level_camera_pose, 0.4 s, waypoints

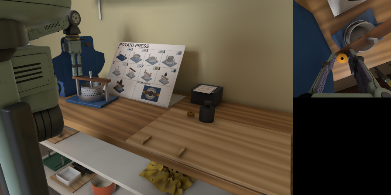R -348 216 1019, 0 100 0, 51 0 -86, 38. Base. Camera 356, 0 33 94, 100 0 0
R413554505500600500551500414038 B500500500

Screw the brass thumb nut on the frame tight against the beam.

R413554505500600500597500474017
